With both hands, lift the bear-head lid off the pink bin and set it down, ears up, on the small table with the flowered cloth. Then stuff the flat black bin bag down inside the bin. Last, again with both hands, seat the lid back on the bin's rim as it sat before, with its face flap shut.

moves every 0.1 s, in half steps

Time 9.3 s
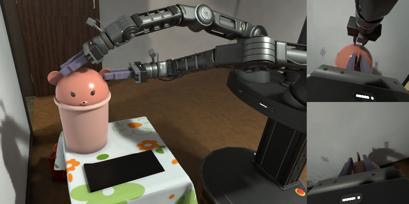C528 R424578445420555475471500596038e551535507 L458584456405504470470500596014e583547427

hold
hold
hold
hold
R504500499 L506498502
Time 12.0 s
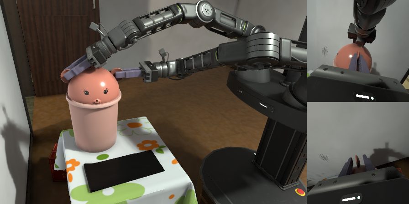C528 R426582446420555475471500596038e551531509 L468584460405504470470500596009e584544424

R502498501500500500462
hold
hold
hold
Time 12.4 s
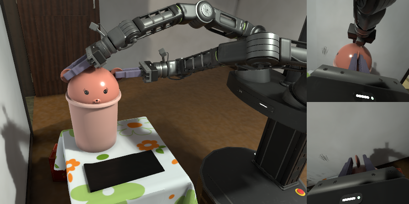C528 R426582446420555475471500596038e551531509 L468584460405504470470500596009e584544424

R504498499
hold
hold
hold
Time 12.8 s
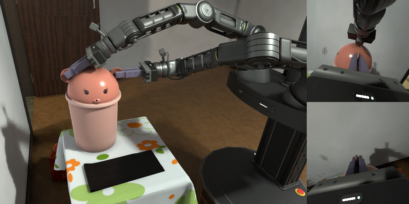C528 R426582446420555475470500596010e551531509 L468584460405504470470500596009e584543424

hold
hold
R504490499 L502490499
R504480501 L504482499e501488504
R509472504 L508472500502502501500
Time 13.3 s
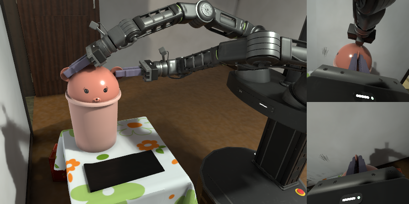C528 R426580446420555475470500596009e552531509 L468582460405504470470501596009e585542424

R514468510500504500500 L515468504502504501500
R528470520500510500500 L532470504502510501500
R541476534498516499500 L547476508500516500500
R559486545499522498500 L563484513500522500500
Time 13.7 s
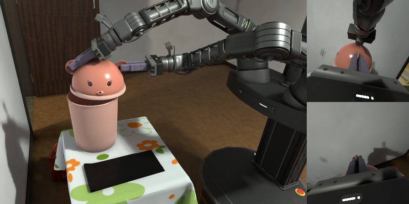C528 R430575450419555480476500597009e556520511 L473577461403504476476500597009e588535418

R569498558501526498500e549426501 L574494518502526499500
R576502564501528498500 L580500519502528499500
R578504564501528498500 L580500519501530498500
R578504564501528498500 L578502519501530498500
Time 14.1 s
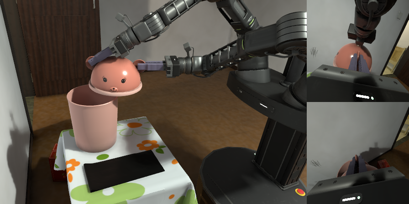C528 R447574464417555499499500600009e567505512 L491576465400505499499501600009e596527405

R578504564501530498500 L576502518500530500500
R580504565501530498500 L574502518500530500500
R581506563501528496500 L574502518501528498500
R580508558499528498500 L570504517502528499500e540482465
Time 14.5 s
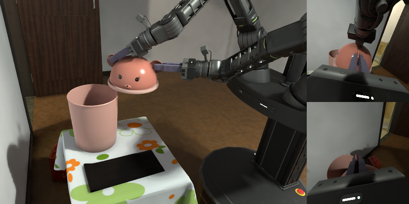C528 R464575478419556517521500598009e576496515 L508577469402506521521501598009e606521395

R574512555501526498500 L562510514502526501500
R559528545501520498500 L549528511500520500500
R541548532501516498500 L531546506500516500500
R521570516501510498500 L512568501
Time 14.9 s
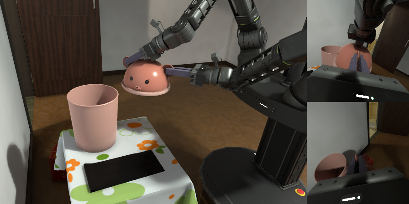C528 R477582488423556531537500593009e578494515 L519583472407506537537500593009e610524389

R503584503 L499584496500502500500
R494592498498500499500 L493592496500500500500e466576497
R491596496 L489594493e468576502
R489596493 L489596495e472576505
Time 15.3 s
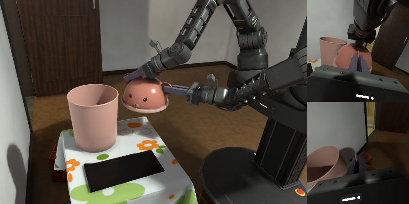C528 R476602488424556533539500592009e571503506 L517603471408505539539500592009e603541388

R489596493 L487596493e478578506
R489594493 L487594493e480578513
R490592491e482536483 L487590493e486570515
R491580494e476560467 L489580493e490560514
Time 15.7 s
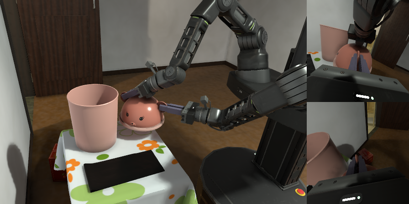C528 R473623486424556532539500592009e563517498 L514624469408505539539501592009e599558390

R493566494 L491566494
R497546495 L495546497
R501530498 L498530499
R502516499 L500516500
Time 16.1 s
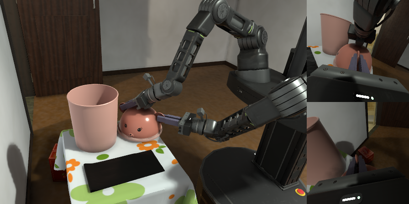C528 R472634485424556532539500592009e560526494 L513635469408505539539500592009e598567392

R502508499 L501508498
hold
hold
hold
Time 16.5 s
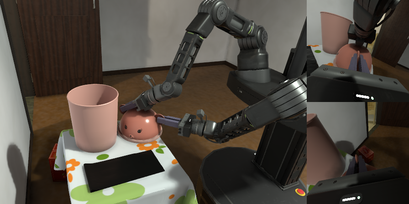C528 R472636485424557532539500592009e560527493 L513637468408506539539501592009e598568393

L500500500
hold
hold
hold
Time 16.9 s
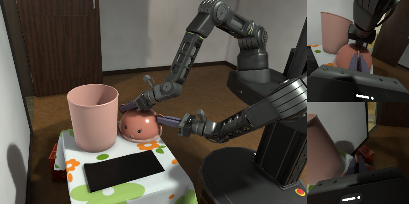C528 R472636485424556532539500592009e560527493 L513637468408505539539501592009e598568393

hold
hold
hold
hold
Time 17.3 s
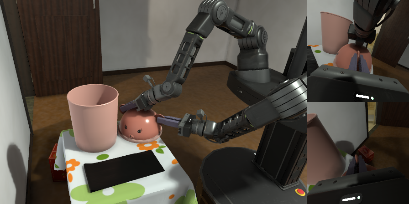C528 R472636485424556532539500592009e560527493 L513637468408505539539501592009e598568393

hold
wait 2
R502498501500500500540 L500500500501500498529
R502498501500500500540
R502498501500498500540
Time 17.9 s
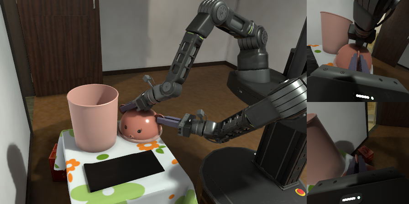C528 R472636485424557532539500592013e560527493 L513637468408506539539500592014e598568392

R500496500499498502540
R500496500499500502540
R502498501500500500540
R502498501500500500540
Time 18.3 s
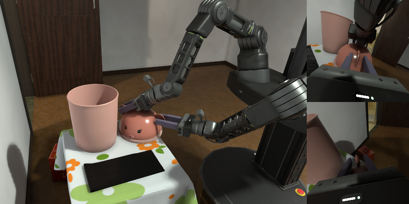C528 R472636485424556532539500592049e560526493 L513637468408506539539500592038e598568392

R502498501500500500537
hold
hold
hold
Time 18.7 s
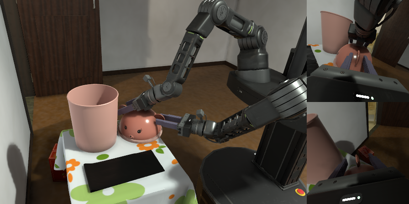C528 R472636485424557532539500592083e560526493 L513637468408506539539500592038e598568392

hold
hold
hold
hold
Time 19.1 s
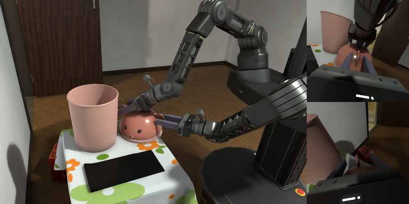C528 R472636485424556532539500592086e560526493 L513637468408506539539500592038e598568392

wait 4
R504496499 L504498499
R511492497 L512498495
R521484491 L523496490
R531476485500498500500 L535496486
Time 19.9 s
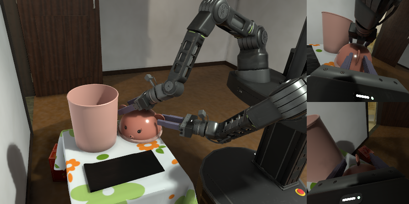C528 R474634484424557532538500592086e561525493 L516637467408506539539500592038e599567391

R535470476500494500500 L539496486
R538468465500488500500 L537496485
R535468453500480500500 L530496489
R531470444501474498500 L520496493501500502500
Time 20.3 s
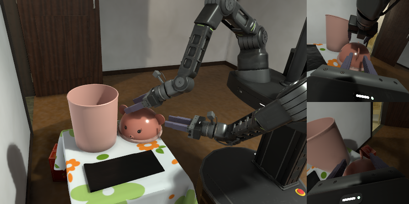C528 R482627476421557524529500596086e566517493 L523636464408506539539500592038e602566387

R529472439501470498500 L512498495e514510485
R528472435501466498500 L507498496e520512480
R528474433501466498500 L507496496e514508487
R526476434500466500500 L509498498e505502495
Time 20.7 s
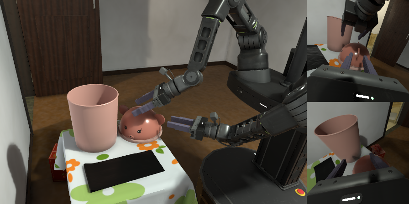C528 R488622462419558505505499600086e570510495 L525636463408505538539500592038e605568384

R516486432498466499500 L509498498e505502495
R505498427499466498500 L507498498499502502500e505502495
R491514423501468498500 L507498496e503498497
R478528418501468498500 L507498496
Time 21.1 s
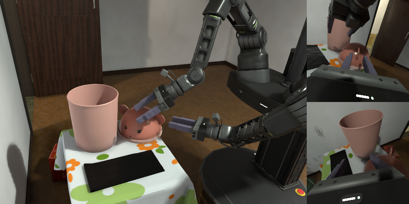C528 R489622446421559484480499598086e570511495 L527636462408505539539500592038e606568383

R469538415501468498500 L507498498
R465542414498468499500 L507498498
R463544414498466499500e465568484 L507498498
R463546414499466498500 L507496498501500502500
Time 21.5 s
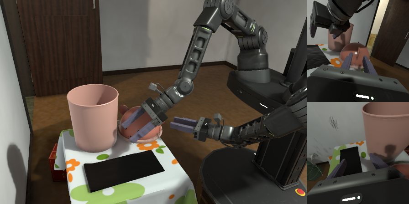C528 R483630429426559468459499591086e564523491 L528636461408505539539500592038e606568382

R468542419499470498500 L507496498
R471536430498474499500 L507498498
R477528448498480499500
R484518467498486499500 L502498499
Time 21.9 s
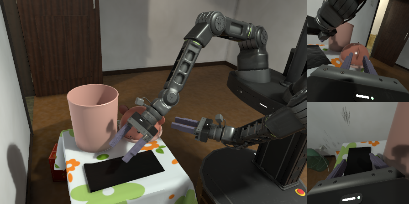C528 R475640411437561452440500580086e558539489 L529635460408504539539500592038e607568382

R492508483
R497502495
hold
hold
L501500502
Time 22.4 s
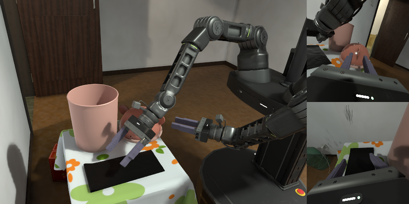C528 R474641408438560450437500578086e557542489 L529635460408504539539500592038e607568382

hold
hold
R499498502500498500500 L501500502
hold
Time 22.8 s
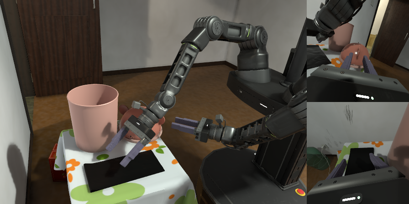C528 R474641408438560450437500578086e557542490 L529635460408503539539500592038e607568382

hold
R500498500 L501498502
R494504498
R489516493
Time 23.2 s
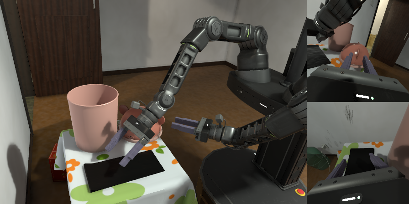C528 R473641408438560449437500577086e556543490 L529635461408503539539500592038e607568382

R480530489
R475538485
R479540486
R486534490
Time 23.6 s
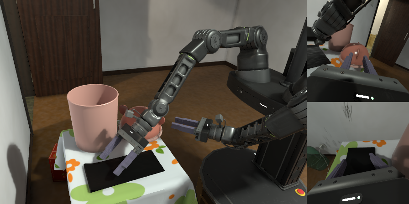C528 R468650405439561449437500577086e557555486 L529635461408504539539500592038e607568382

R493524496
R498514499
R501506502
R501500502
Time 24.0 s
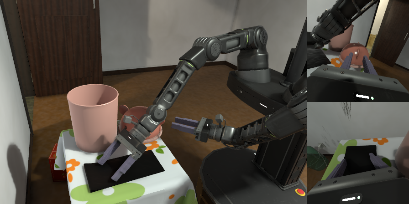C528 R467654404439560449437500577086e558561485 L529635461408504539539500592038e607568382

hold
hold
R501506502500500500490
R501512502500500500490
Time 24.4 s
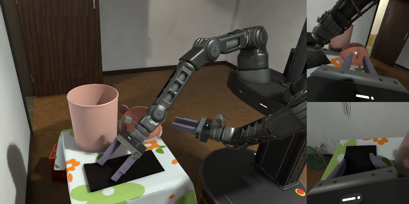C528 R467654404438560449437500577086e558562485 L529635461408503539539500592038e607568382

R501510502500500500490
R503510503500500500490
R505510503501500498490
R505510503502500499490
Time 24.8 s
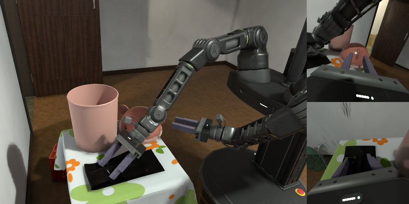C528 R466654404438559449437500578065e558563486 L529635461408503539539500592038e607568382

R506510502502500499490
R506510502501500498490
R505510503501500498490
R505510505502500499490
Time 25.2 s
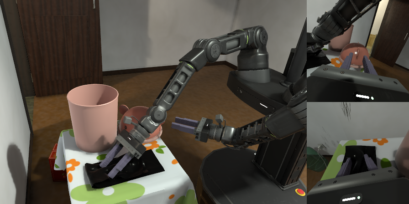C528 R466654404437559449437500578048e558563485 L529635461408503539539500592038e607568382

R507510504502500499490
R507510504501500498490
R505510503501500498490
R505510505503500497490
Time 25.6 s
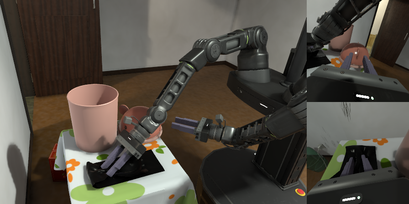C528 R466654404437559449437500578030e558563485 L529635461408503539539500592038e607568382

R505510503503498497490
R505510503501500498490
R505510505501500498490
R505510505502500499491
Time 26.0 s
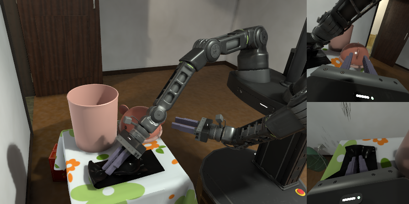C528 R466654404437559449437500578009e558563485 L529635461408503539539500592038e607568382

R505510503502500499494
hold
R505510505
hold
hold
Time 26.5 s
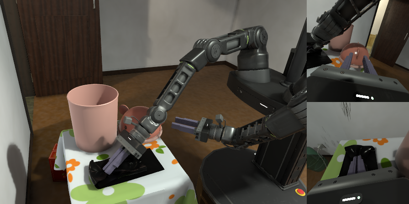C528 R467654404437559450437500578003e558563485 L529635461408503539539500592038e607568382

R505502505
R505492505
R503474503
R501452502
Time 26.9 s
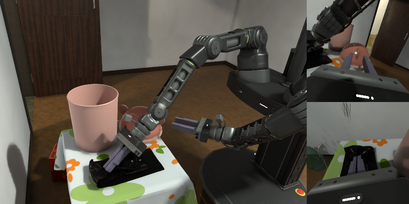C528 R467650404438560450437500578003e558559485 L529635461408504539539500592038e607568382

R501434504
R502420509501502498500
R501410511501504498500
R500402515501504498500
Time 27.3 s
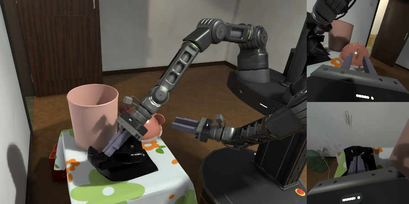C528 R467633406437561451438500579003e559543485 L529635461408503539539500592038e607568382

R500398516503504497500
R500396516503506497500
R500394515501506496500
R499394518503506497500
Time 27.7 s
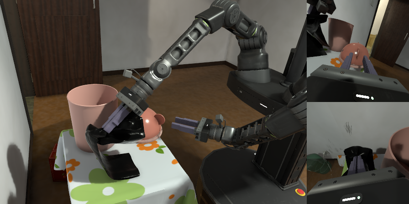C528 R466610409437563454441501581003e568526483 L529635461408503539539500592038e607568382

R499394518502506499500
R502394517502506499500
R502394517503506497500e542464490
R500396515503506497500e535472495
